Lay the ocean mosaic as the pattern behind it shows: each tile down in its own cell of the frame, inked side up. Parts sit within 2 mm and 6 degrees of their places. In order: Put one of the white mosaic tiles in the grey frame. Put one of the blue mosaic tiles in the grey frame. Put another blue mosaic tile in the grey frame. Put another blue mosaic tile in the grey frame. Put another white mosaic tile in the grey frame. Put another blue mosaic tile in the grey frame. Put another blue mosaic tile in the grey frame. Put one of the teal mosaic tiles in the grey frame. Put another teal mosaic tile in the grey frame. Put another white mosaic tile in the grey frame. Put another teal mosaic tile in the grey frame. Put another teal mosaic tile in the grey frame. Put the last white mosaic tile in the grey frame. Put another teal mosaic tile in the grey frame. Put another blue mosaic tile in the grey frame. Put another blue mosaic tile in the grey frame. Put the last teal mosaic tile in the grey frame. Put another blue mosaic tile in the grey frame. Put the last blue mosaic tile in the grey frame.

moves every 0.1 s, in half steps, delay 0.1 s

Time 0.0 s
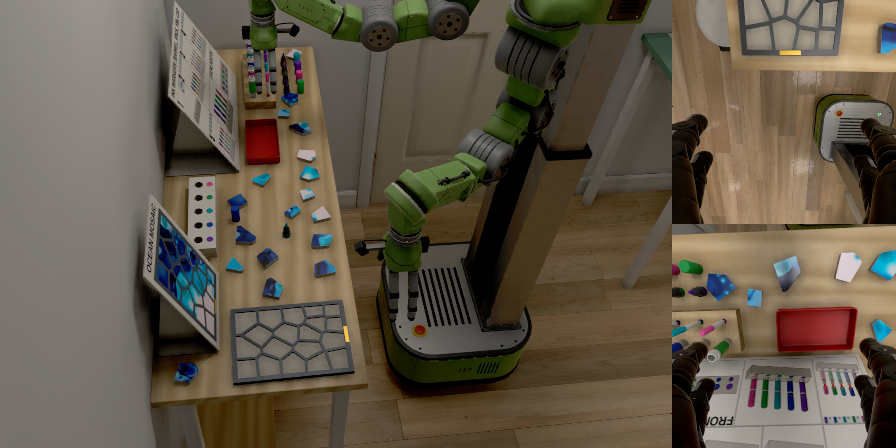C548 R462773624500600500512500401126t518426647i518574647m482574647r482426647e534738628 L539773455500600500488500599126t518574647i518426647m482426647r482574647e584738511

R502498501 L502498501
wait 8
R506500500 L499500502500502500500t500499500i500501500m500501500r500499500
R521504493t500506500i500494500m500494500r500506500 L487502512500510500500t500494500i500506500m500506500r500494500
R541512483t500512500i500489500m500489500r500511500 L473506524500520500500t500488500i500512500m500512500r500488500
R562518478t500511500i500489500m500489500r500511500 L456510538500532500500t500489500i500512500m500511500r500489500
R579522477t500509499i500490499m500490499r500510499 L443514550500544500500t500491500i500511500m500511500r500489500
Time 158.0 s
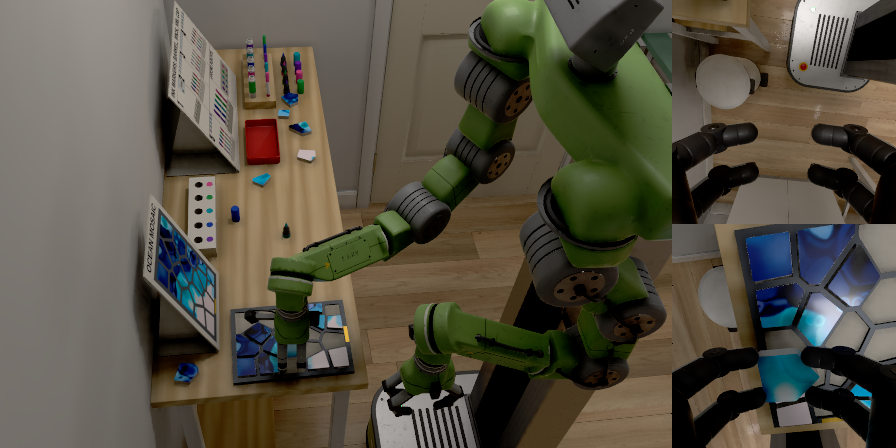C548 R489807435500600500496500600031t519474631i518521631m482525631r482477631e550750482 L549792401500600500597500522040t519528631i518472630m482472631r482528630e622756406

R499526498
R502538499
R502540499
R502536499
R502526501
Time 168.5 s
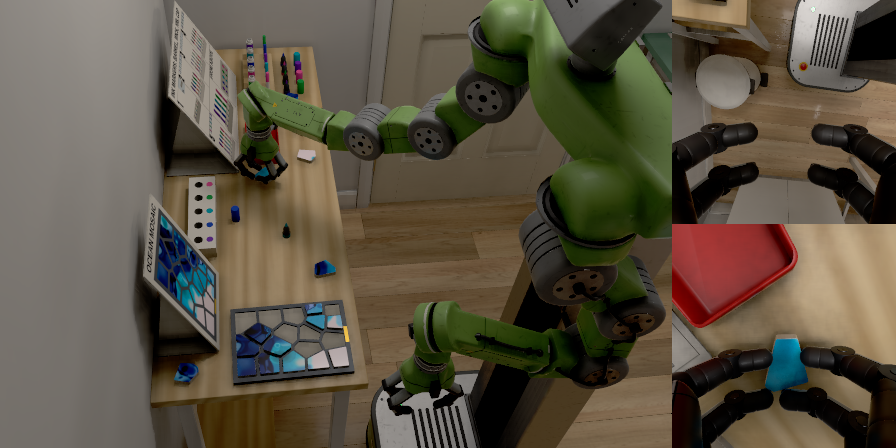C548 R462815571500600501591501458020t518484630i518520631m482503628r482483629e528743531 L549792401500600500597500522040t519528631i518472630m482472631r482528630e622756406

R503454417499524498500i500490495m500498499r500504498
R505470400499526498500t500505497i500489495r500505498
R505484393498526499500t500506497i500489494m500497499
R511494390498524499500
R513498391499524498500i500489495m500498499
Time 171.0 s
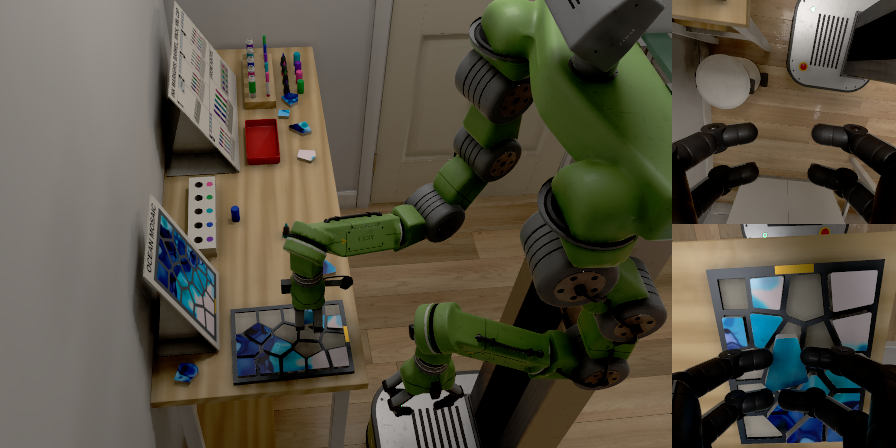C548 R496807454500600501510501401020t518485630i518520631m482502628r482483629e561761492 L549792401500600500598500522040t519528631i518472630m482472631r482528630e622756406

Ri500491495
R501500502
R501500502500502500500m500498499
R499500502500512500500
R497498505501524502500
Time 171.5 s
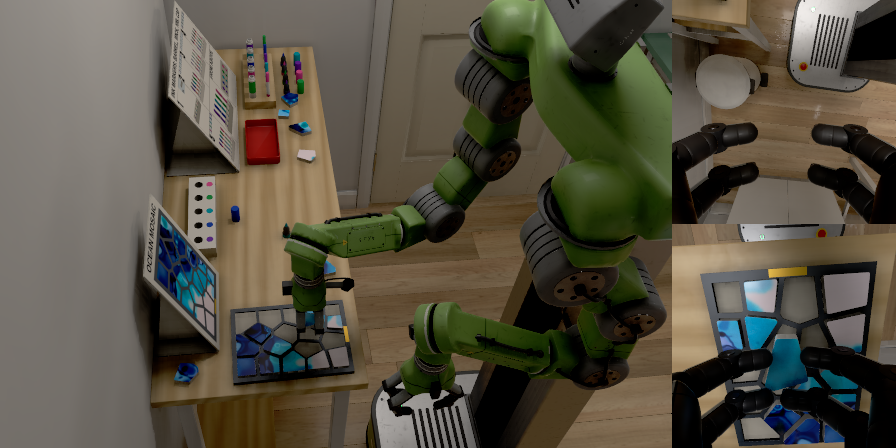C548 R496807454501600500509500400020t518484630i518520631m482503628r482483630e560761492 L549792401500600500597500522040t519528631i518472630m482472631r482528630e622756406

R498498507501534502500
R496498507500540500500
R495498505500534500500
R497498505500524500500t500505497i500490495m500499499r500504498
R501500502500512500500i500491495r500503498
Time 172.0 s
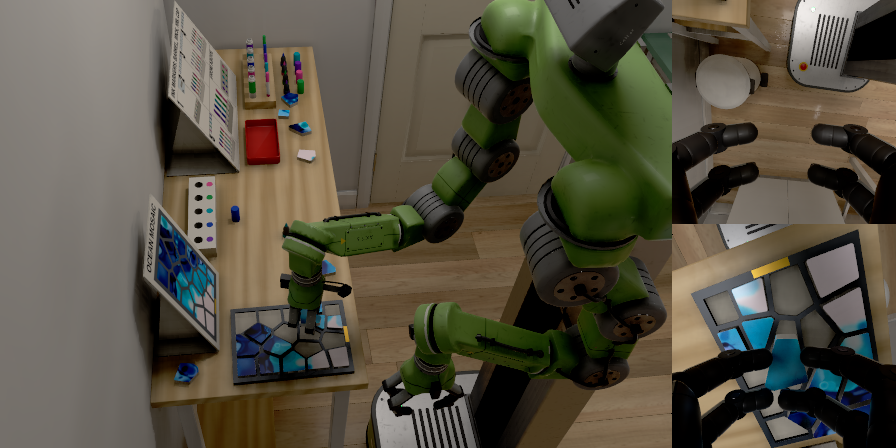C548 R495807456500600500479500402020t518484630i518520631m482502627r482483630e560762492 L549792401500600500597500522040t519528631i518472630m482472631r482528630e622756406

Rt500504498m500501500r500502499
Rm500501500
hold
R502500501
R502512501
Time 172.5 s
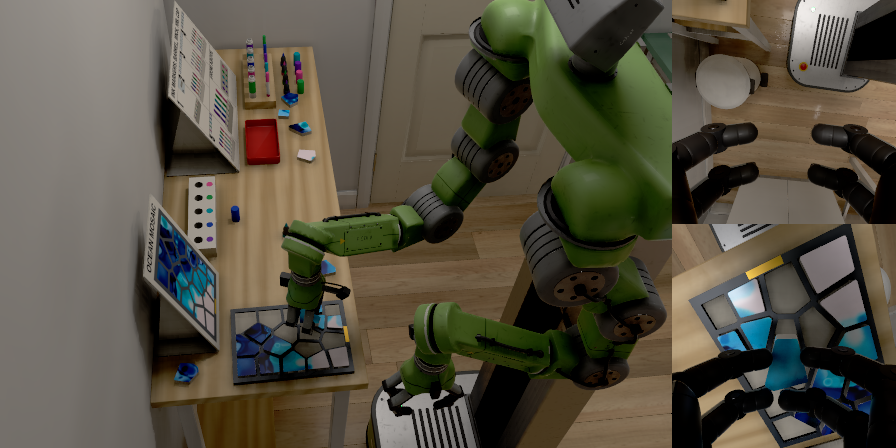C548 R495807456500600500476501403020t518484630i518520630m482503627r482483630e560762492 L549792401500600500598500522040t519528631i518472630m482472631r482528630e622756406

R502526501498502501500
R502538499
R502542499
R502536499t500505496i500490495m500498499r500504498
R502528501t500506497i500489495r500505498
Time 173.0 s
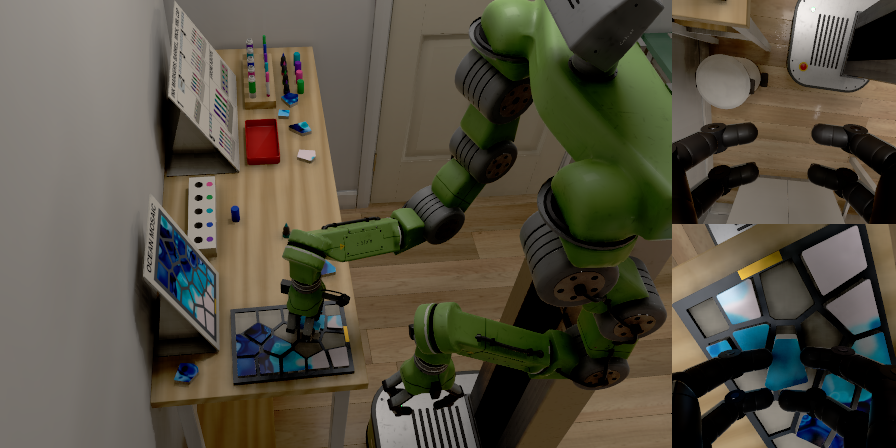C548 R495815456500600500475500403020t518484630i518520630m482503627r482483630e561764493 L549792401500600500598500522040t519528631i518472630m482472631r482528630e622756406

R502518501i500490495r500504498
R501510502t501504498i500492497m500501501r500502499
R501506502i500492496
R501506502t500503498i500494497
Rt500501500i500498500m500500499r500501500
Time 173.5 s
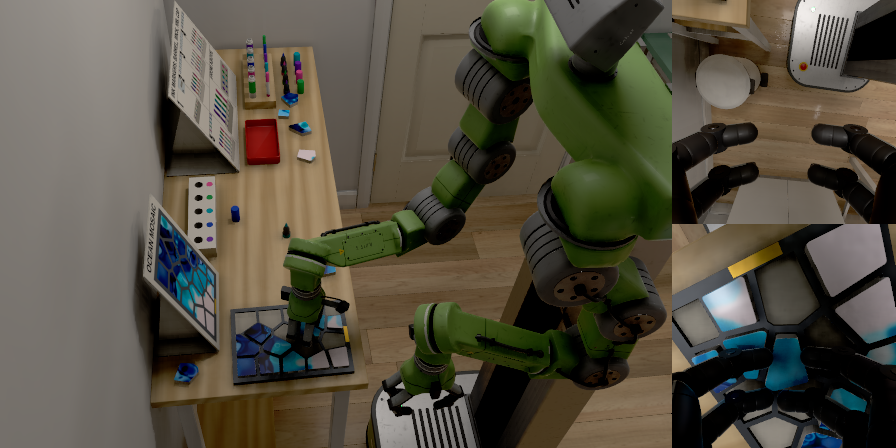C548 R495820456500600500475500403019t519485630i518520631m482502627r482483630e562764493 L549792401500600500598500522040t519528631i518472630m482472631r482528630e622756406

Rt500499500i500501500r500499500
Rt500498500i500501500m500501499
Rt500497500i500502500m500502500r500497500
Rt500496501i500503500m500503501r500497500
Rt500493501i500506500m500508501r500494500
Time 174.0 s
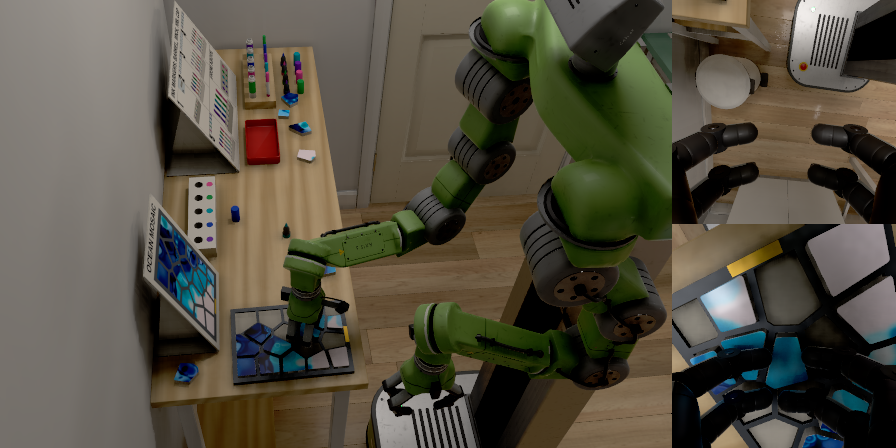C548 R495820456500600500475500403023t519483629i518522631m482503626r482482630e562764493 L549792401500600500597500522040t519528631i518472630m482472631r482528630e622756406

Rt500493501i500504500m500515503r500496500
Rt499494501i500501500m500516503r500498501
Ri500498500
Ri500496500m500506502
R502494499t500498502m500503501
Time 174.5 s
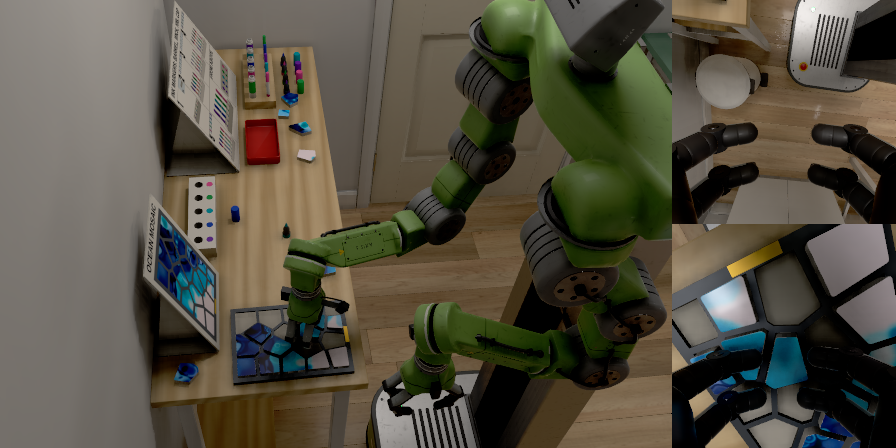C548 R495820456500600500475500403033t518476630i518525631m482520630r482477631e562764493 L549792401500600500597500522040t519528631i518472630m482472631r482528630e622756406

R502486499t500499502
R501474502t501501501
R499466504t501500499i500503500m500504500r500497500
R489462521t500494499i500509500m500509500r500491500
R479462545t500493499i500509500m500509500r500491500
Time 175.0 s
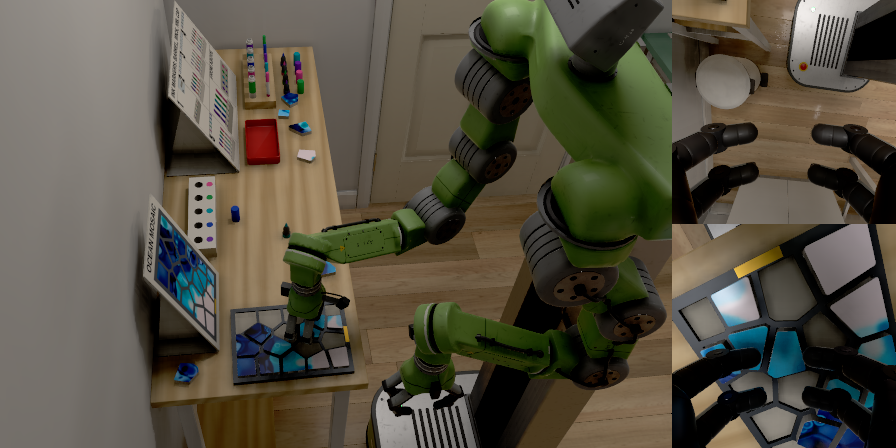C548 R495814456500600499475499403033t519475631i518524631m482524630r482476631e561763493 L549792401500600500598500522040t519528631i518472630m482472631r482528630e622756406

R465468571
R456480592m500503500
R454490603502498499500t500499500
R459496606
R464496607
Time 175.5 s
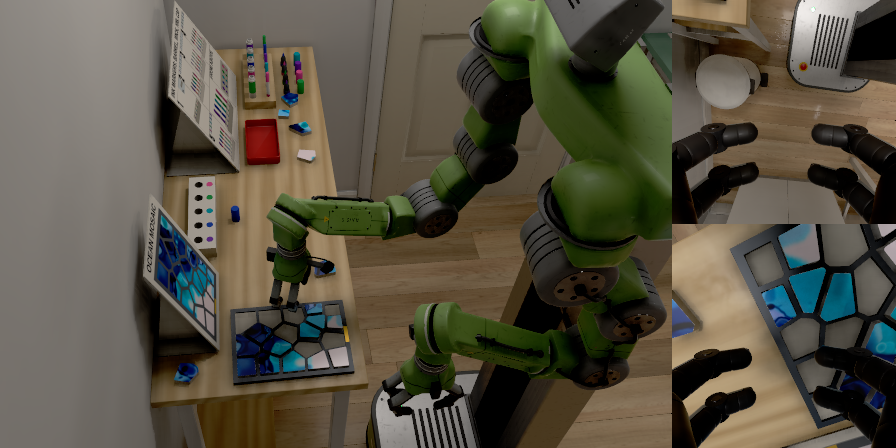C548 R484808478500600499476499403047t519468630i518532631m482532631r482468631e557761497 L549792401500600500597500522040t519528631i518472630m482472631r482528630e622756406

R468496608
R475496610
R479498611502498501500
R484498612
R488498613
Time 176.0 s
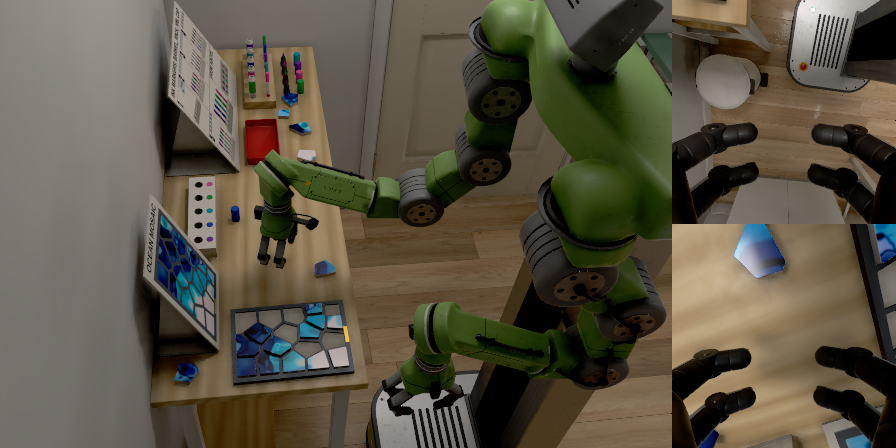C548 R477808507500600499477499403048t518468631i518532631m482532631r482468631e552760504 L549792401500600500597500522040t519528631i518472630m482472631r482528630e622756406

R494496613
R498496612502498499500
R502496611
R508496611
R512496610
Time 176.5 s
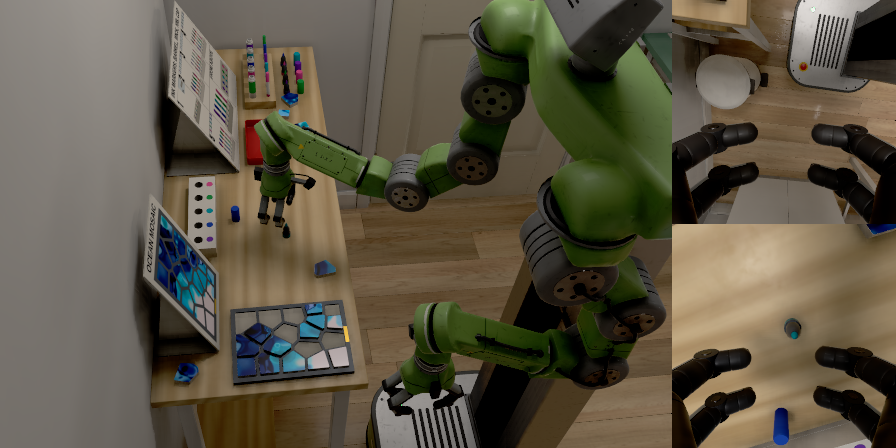C548 R476807536500600499478499402048t518468631i518532631m482532631r482468631e547757513 L549792401500600500597500522040t519528631i518472630m482472631r482528630e622756406

R515496612
R520498610502498501500
R524498609
R528496606
R530496608
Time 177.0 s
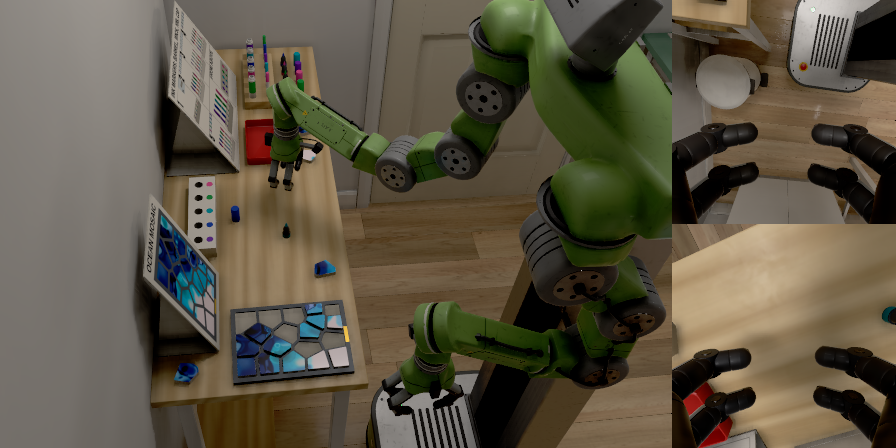C548 R480807566500600499479499402048t518468631i518532631m482532631r482468631e544753525 L549792401500600500597500522040t519528631i518472630m482472631r482528630e622756406

R533498605502498499500
R535500603
R533504588
R528508569
R520510546
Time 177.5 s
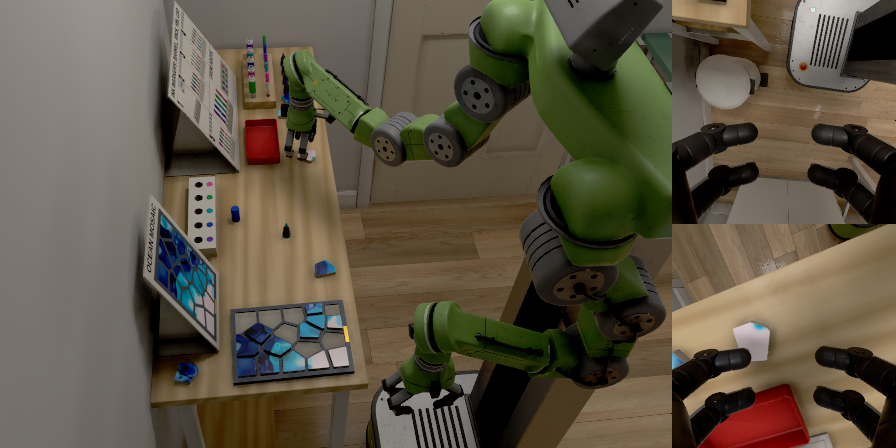C548 R489808592500600499480499402048t518468631i518532631m482532631r482468631e543748538 L549792401500600500597500522040t519528631i518472630m482472631r482528630e622756406

R511510528
R507508511
hold
R501498498
hold
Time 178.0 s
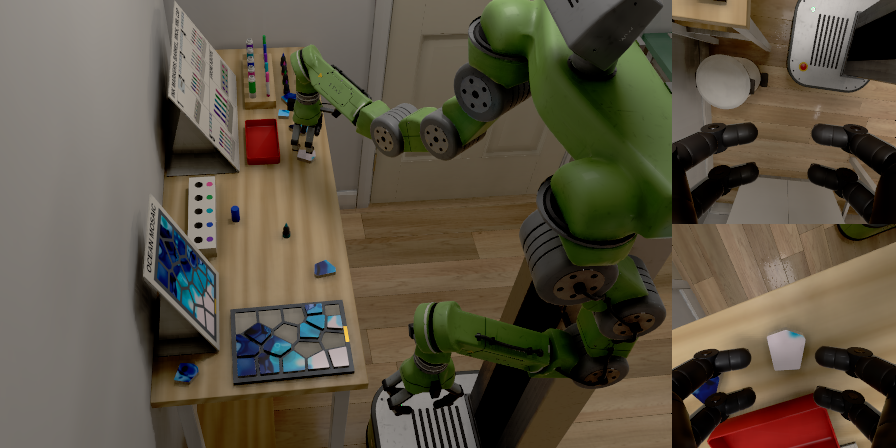C548 R491810598500600500480500402048t518468631i518532631m482532631r482468631e543748540 L549792401500600500597500522040t519528631i518472630m482472631r482528630e622756406

hold
hold
R501498498
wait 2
R501512496
R501526496
R501536496
